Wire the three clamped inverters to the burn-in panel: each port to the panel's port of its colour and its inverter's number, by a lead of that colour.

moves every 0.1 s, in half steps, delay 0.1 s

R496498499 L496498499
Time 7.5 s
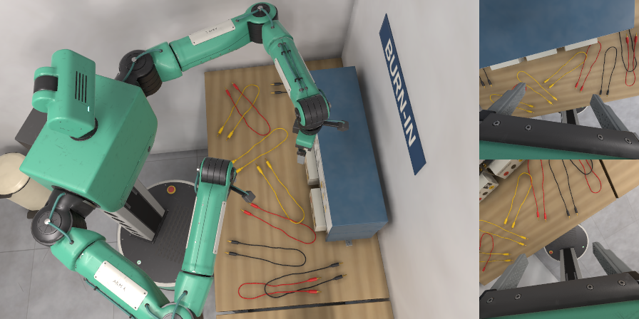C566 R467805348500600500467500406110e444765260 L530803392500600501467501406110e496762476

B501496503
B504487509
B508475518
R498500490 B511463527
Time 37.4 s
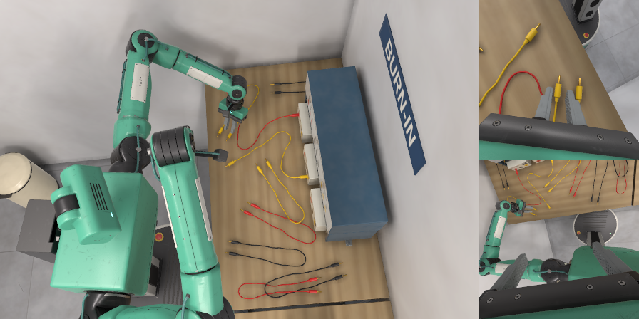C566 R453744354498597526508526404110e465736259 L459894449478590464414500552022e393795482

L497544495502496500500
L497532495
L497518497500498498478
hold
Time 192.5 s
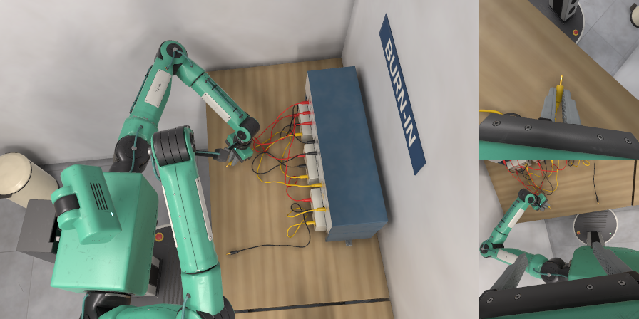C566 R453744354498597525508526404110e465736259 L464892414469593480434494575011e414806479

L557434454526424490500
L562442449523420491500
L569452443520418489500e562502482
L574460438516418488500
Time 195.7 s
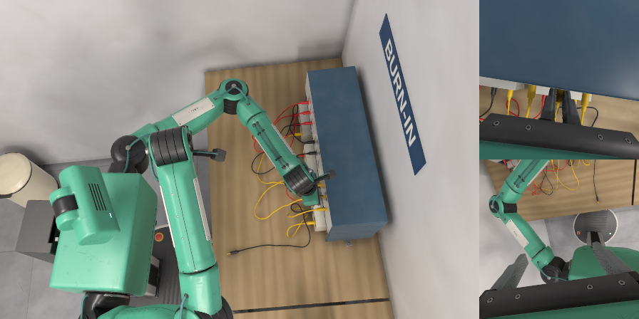C566 R452744354498597525508526404110e465736260 L544864369538592504508500400011e471814442

L496496499
L494496499
hold
hold
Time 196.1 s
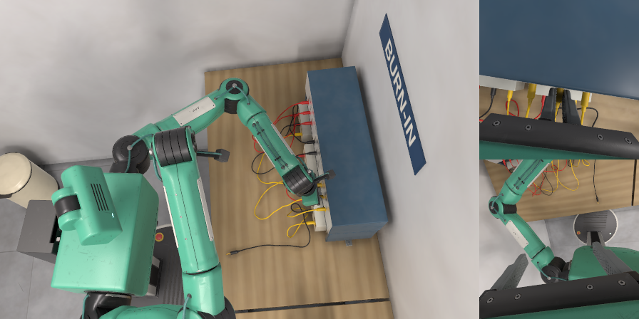C566 R453744354498597525507526404110e465736260 L544864369540592503508500400011e470814443

hold
L495496497500500500517
hold
hold
hold
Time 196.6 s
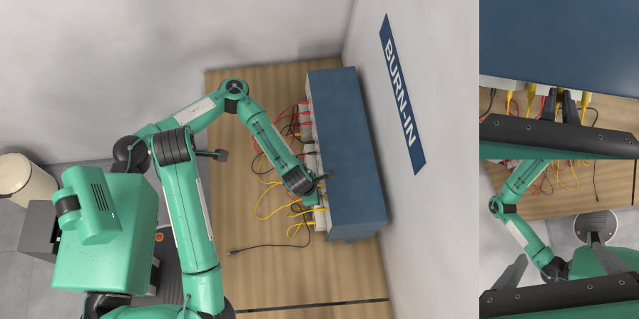C566 R453744354498597525508526404110e465736260 L544864369540591503508500400011e470814443

hold
hold
hold
L496492499
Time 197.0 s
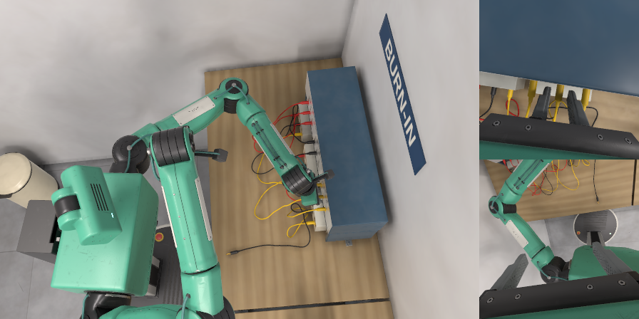C566 R452744354498597525508526404110e465736260 L543864369540591503508500400028e470814443

L489482498502502502500
L476468495505516505497
L463460492510532510500
L448466487516550515497e501470504
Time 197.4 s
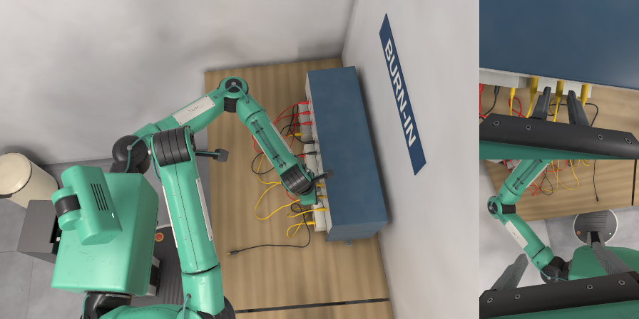C566 R453744354498597525508526404110e465736260 L540860368538592503500503400025e469811445

L435482478521566520500e504474499
L427500467519576522500e508482492
L423516458517578523500
L422522456516578523500
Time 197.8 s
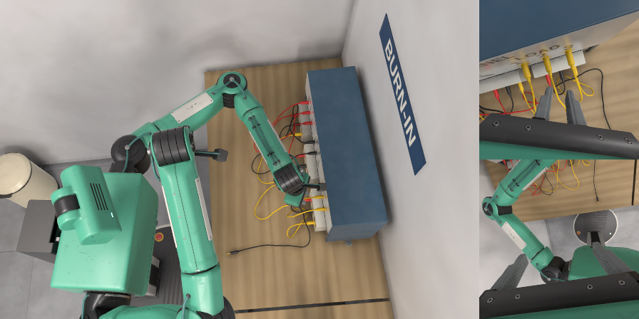C566 R453744354498597525508526404110e465736260 L526858363524597500451512414022e470807444

L422524454511580522500
L421526452507580521500
L419526453502580520500
L422526454499580521500e514512478
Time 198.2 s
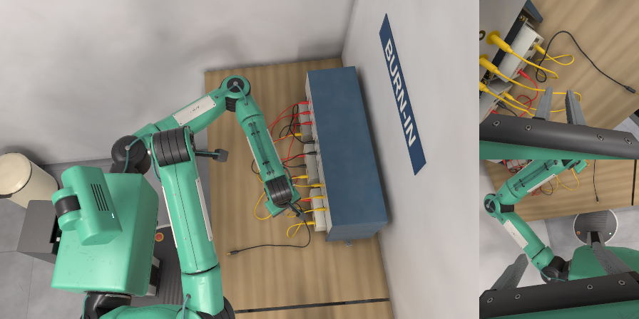C566 R453744354498597525508526404110e465736260 L510864353508600498409506458022e473809440

L422524454496582519500
L422524454494580518500
L420526455490580519500
L422526454486580518500
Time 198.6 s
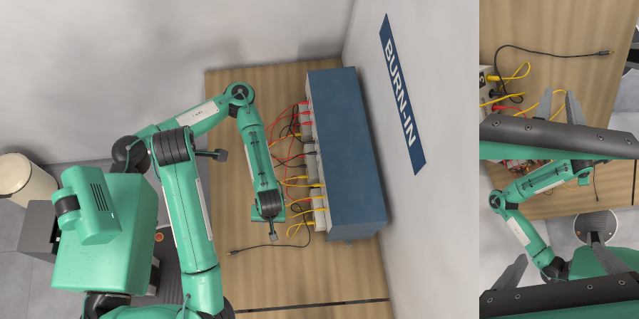C566 R453744354498597525508526404110e465736260 L493869343491599495402492518022e476814435

L422524454483578516500
L422524454479578517500e511530469
L424528456475578516500e509534467
L433534460473574514500e504542472
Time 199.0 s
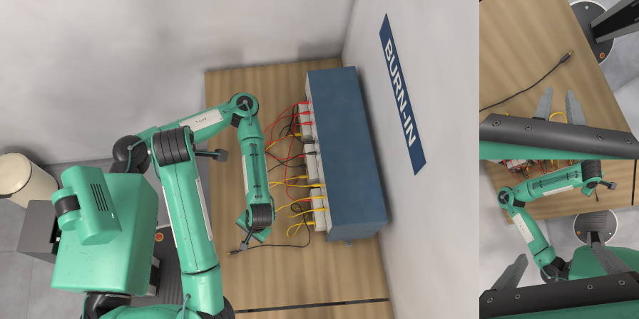C566 R453744354498597525508526404110e465736260 L476875334473596492431487571022e478821428

L443542466473570514500e500548473
L460550476476554512500
L475552487483536506500
L488542492490518502500
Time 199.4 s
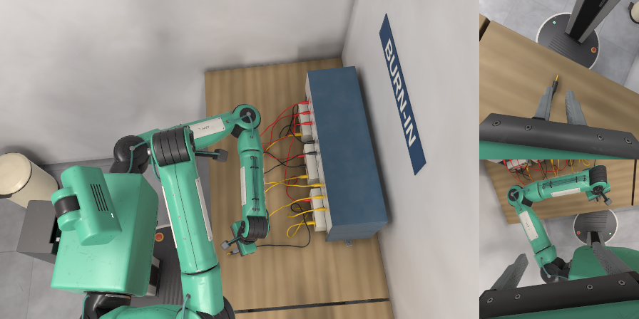C566 R453744354498597526508526404110e465736260 L466886328460591490471498596022e477830424

L495528497
L498512498
hold
L500498498
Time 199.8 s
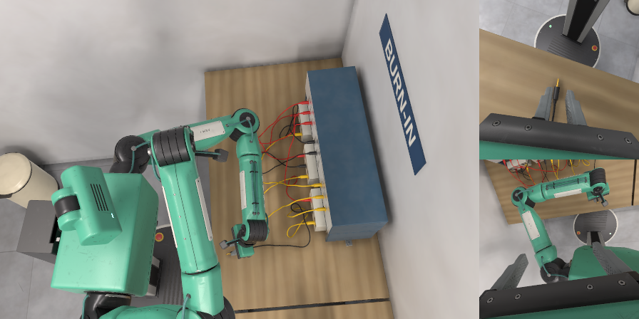C566 R453744354498597525508526404110e465736260 L465891327459591490476500597022e477833424

hold
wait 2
L500512498
L499528496
L499542496
